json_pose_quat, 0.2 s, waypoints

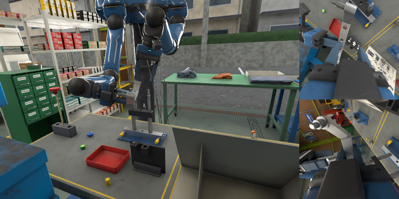R 606 -247 1031, 33 91 -26, -8 -25 -97, 24. L 591 -186 1112, -8 -23 -97, 20 95 -24, 56. Base. Camera 1229 -354 1231, -91 27 -31, 30 95 -4
{"right": {"position": [0.606, -0.247, 1.031], "rotation": [0.598, -0.782, 0.137, -0.108], "gripper": 0.024}, "left": {"position": [0.591, -0.186, 1.112], "rotation": [0.028, -0.107, -0.987, 0.118], "gripper": 0.056}, "base": [0.000, 0.000, 0.000]}

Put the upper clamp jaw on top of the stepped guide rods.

{"right": {"position": [0.605, -0.247, 1.032], "rotation": [0.599, -0.781, 0.137, -0.107], "gripper": 0.000}, "left": {"position": [0.574, -0.217, 1.092], "rotation": [0.022, -0.164, -0.978, 0.125]}, "base": [0.000, 0.000, 0.001]}
